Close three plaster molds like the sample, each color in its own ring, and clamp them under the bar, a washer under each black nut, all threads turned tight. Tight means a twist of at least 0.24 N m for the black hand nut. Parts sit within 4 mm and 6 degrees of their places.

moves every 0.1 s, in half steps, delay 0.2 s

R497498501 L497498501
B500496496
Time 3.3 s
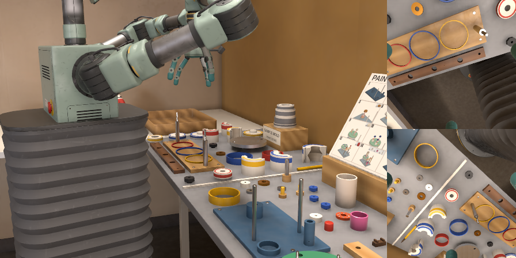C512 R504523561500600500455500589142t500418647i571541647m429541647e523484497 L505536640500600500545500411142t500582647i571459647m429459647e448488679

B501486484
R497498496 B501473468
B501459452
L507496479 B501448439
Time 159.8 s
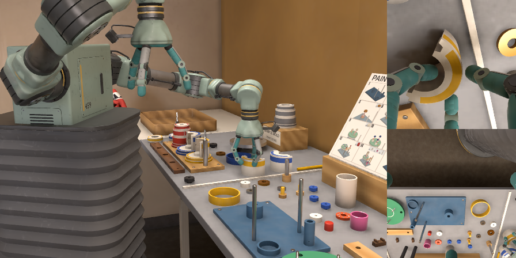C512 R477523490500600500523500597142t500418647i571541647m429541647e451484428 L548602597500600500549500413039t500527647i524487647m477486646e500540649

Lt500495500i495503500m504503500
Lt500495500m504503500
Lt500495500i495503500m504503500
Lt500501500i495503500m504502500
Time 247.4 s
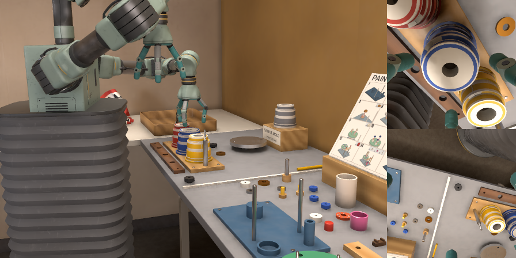C512 R475523561500600500497500600142t500418647i571541647m429541647e466483494 L496578666500600500598500521098t500557647i549472647m451472647e457528724

L478490495500574500500t500496500i496502500m504503500
L473488495500592500500
L469488495500606500500t500495499i494503499m506503499
L467486494500614500500t500497500i498501500m502501500
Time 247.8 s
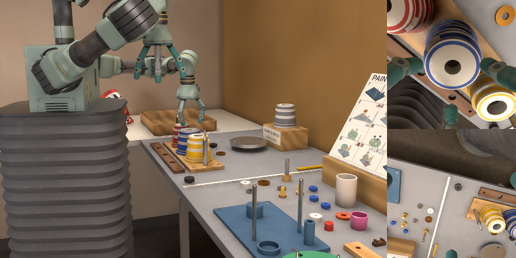C512 R475523561500600500497500600142t500418647i571541647m429541647e466483494 L495577665500600500600500500075t500546647i539478647m460477647e457526724

L465488493500618500500t500495499i494503499m506503499
L465486493500620500500t500500501i501499500m499500500
L465486493500620500500t500501500i501499500
L467486494500618500500
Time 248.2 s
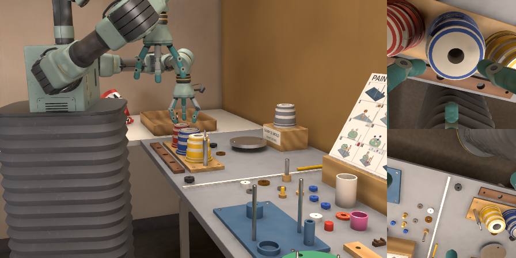C512 R475523561500600500497500600142t500418647i571541647m429541647e466483494 L490576664500600500585500447068t500542646i536479646m464479646e456522725

L467488494500616500500t500501500
L468490492500614500500
L468492492500614500500
L468494492500612500500
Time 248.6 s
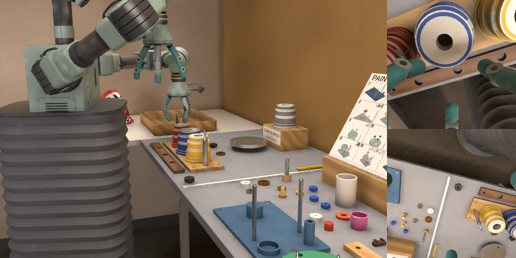C512 R475523561500600500497500600142t500418647i571541647m429541647e466483494 L486574663500600500540500408069t500543646i537479646m463479646e455518726

L468498492499610502500
L470502493500608500500
L470508493500606500500
L472516494500604500500
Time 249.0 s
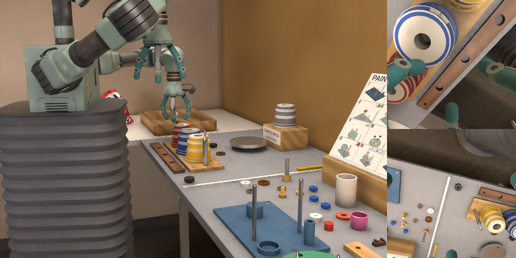C512 R475523561500600500497500600142t500418647i571541647m429541647e466483494 L481574662500600500483500401070t500543647i537478646m463479646e454514727

L472526494500604500500
L470548493500604500500
L469568495500602500500
L473594495500586500500
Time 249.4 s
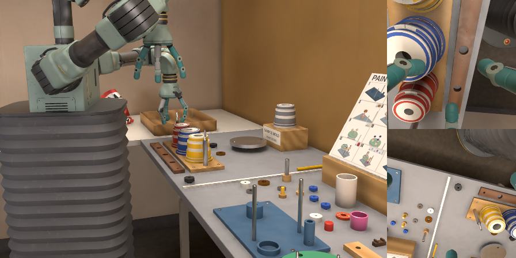C512 R475523561500600500497500600142t500418647i571541647m429541647e466483494 L477576662500600500435500424070t500543647i537478646m463479646e453513727

L480610496500566500500
L488610498500540500500
L492598498500522500500
L496576500
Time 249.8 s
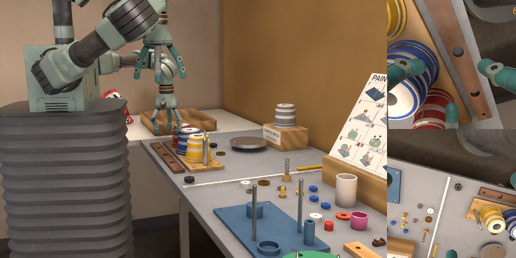C512 R475523561500600500497500600142t500418647i571541647m429541647e466483494 L473588661500600500407500462070t500543647i537478646m463479646e454518727

L496554500
L496532500
hold
L498506499
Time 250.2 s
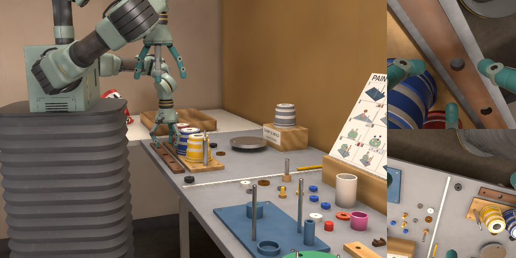C512 R475523561500600500497500600142t500418647i571541647m429541647e466483494 L473601661500600500404500471070t500543647i537478646m463479646e455525726

hold
hold
hold
L498502499
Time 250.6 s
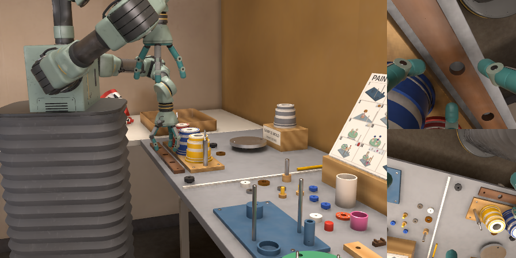C512 R475523561500600500497500600142t500418647i571541647m429541647e466483494 L473604661500600500404500471070t500543647i537478646m463479646e455526726

L498508499
L496518500500498500500
L494524499
L494526499
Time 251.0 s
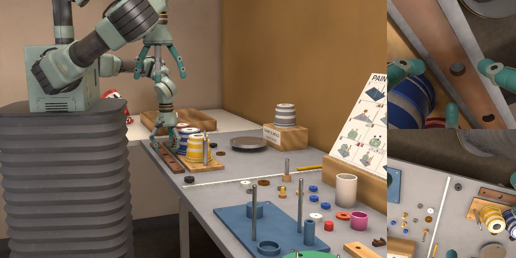C512 R475523561500600500497500600142t500418647i571541647m429541647e466483494 L473605661500600500404500471070t500543647i537478646m463479646e455527726

L496524498
L496518498
L496514498
L494510499
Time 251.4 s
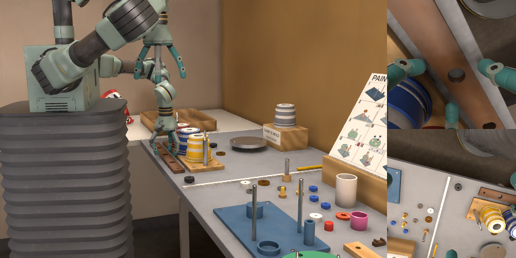C512 R475523561500600500497500600142t500418647i571541647m429541647e466483494 L472609661500600500404500471070t500543647i537478646m463479646e455529726

L492510498
L490510497
L490510497
Lm500500501
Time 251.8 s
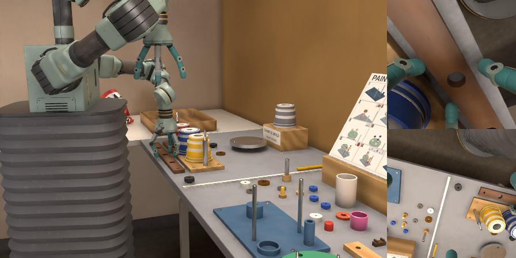C512 R475523561500600500497500600142t500418647i571541647m429541647e466483494 L472611661500600500404500471070t500543647i537478646m463479646e455531725

L498504499
L500500500
hold
hold
L502500501
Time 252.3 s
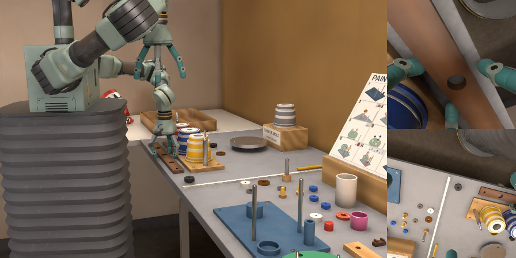C512 R475523561500600500497500600142t500418647i571541647m429541647e466483494 L471612660500600500404500471070t500543647i537478646m462479647e455532725

L504500502
hold
L504500502m501499500
hold
Li500500501
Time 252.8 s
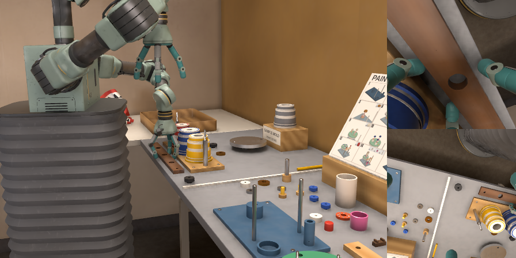C512 R475523561500600500497500600142t500418647i571541647m429541647e466483494 L471612661500600500404500471070t500543647i537479646m463480647e455531725

Lm500498500
Li500499501m500497500
Lt500496500i496501500m504501500
Lt500488500i490504500m509505500
Lt500497499i495502499m505502499
Lt500494499i490505498m509505498
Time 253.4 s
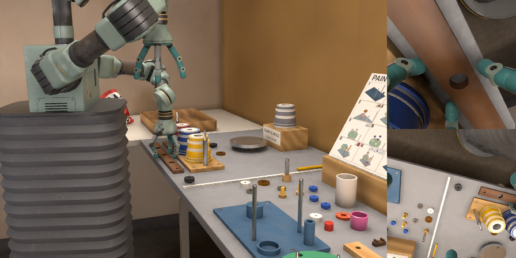C512 R475523561500600500497500600142t500418647i571541647m429541647e466483494 L472612661500600500404500471066t500541647i536480647m465480647e455531725

Lt500495498
Lt500493499i493505499m506505499
Lt500492498i496505499m504505499
Li497505499
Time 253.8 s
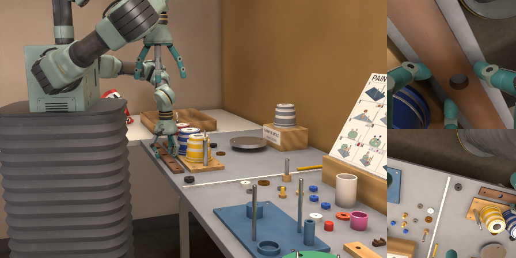C512 R475523561500600500497500600142t500418647i571541647m429541647e466483494 L472612661500600500404500471053t500537646i528483646m472483645e455532725

Li497506499m503505499
Lt500493499m503506499
hold
L498496499
L498488499i498506499m502506499
L498474499
L498450499
L498424499i499506499m501506499
L498394499
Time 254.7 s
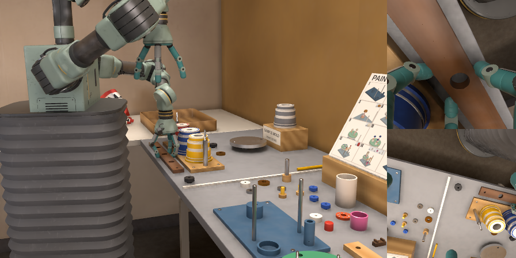C512 R475523561500600500497500600142t500418647i571541647m429541647e466483494 L472611661500600500404500471052t500538647i528484646m472484646e455531725

L501372498500496500500
L507352499500488500500
L515344501502476501500
L528344503502456501500
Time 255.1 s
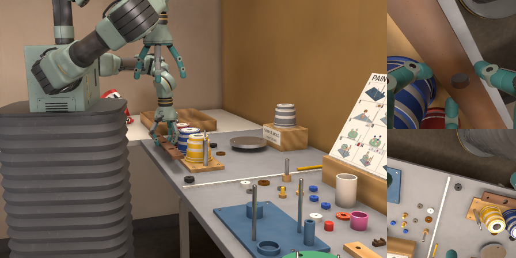C512 R475523561500600500497500600142t500418647i571541647m429541647e466483494 L472596661500600500405500470052t500538647i528484646m472484646e454524727

L541354504500438500500
L554374504500420500500
L563398504500410500500
L570424505500402500500
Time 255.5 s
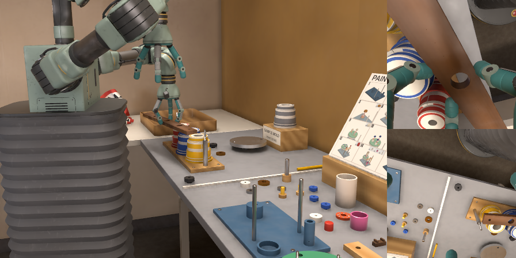C512 R475523561500600500497500600142t500418647i571541647m429541647e466483494 L477574661500600500413500450052t500538647i528484646m472484646e453511727

L573446507500396500500
L576464506500392500500
L578478507500388500500
L579490508500386500500
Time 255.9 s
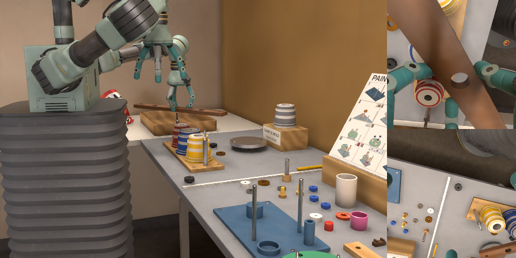C512 R475523561500600500497500600142t500418647i571541647m429541647e466483494 L487562662500600500448500415052t500538647i528484646m472484646e455506725

L581500509501384498500
L581508509501384498500
L581512509501384498500
L581514509501384498500
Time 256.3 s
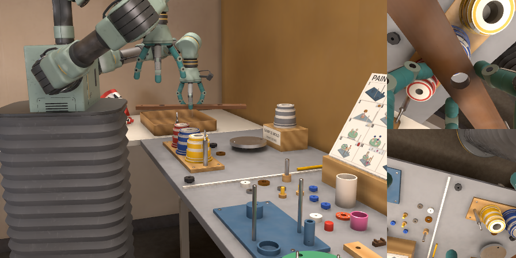C512 R475523561500600500497500600142t500418647i571541647m429541647e466483494 L499561663499600500504500400052t500538647i528484646m472484646e459507721

L574516510501382498500
L536518508501380498500
L491518504501380498500
L448518500501380498500
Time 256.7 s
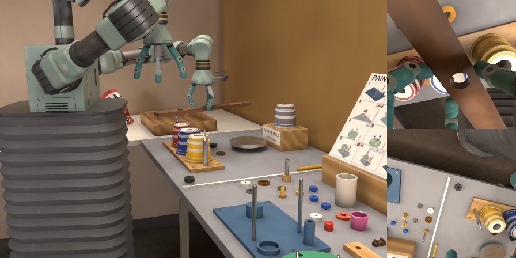C512 R475523561500600500497500600142t500418647i571541647m429541647e466483494 L512564665499600500560500420052t500538647i528484646m472484646e464510717

L425518496501380498500
L419516495499386497500
L423514495498394499500
L435512495500410500500
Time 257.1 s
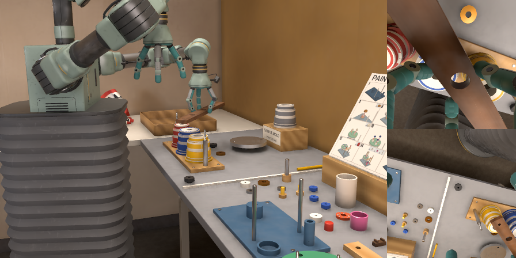C512 R475523561500600500497500600142t500418647i571541647m429541647e466483494 L506567665500600501595500469052t500538647i528484646m472484646e463515719

L446510496499426502500e487538511
L457508495500444500500e490530506
L468504497500458500500
L479500498
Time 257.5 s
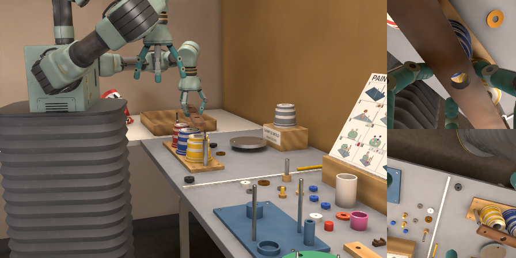C512 R475523561500600500497500600142t500418647i571541647m429541647e466483494 L496569664500600500599500514052t500538647i528484646m472484646e459521722

hold
hold
Li494503498m506503498
hold
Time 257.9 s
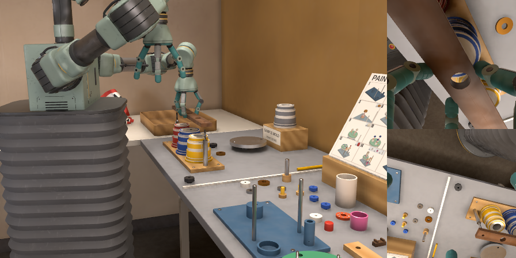C512 R475523561500600500497500600142t500418647i571541647m429541647e466483494 L493570664500600500596500528052t500538647i528484646m472484646e458523723

hold
L496502498501500498500
L495508497502498496500t500492498i498505499m502505499
L495514497
L496516498
